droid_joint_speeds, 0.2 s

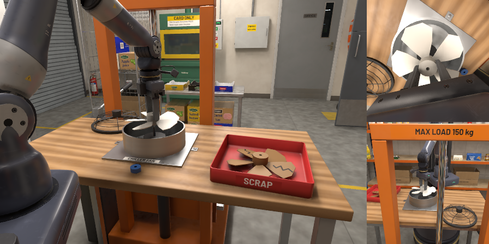R joints 44 36 87 0 57 -154, 389 -316 121, 0 -1 -100, -94 -35 0, 42. Torso joints 545. Base. Camera -437 -262 373, 93 -18 -33, -20 -98 -2

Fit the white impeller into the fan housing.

[0.00, 0.02, 0.02, 0.00, -0.04, 0.00, 0.70, 0.000, 0.000, 0.000, 0.00]
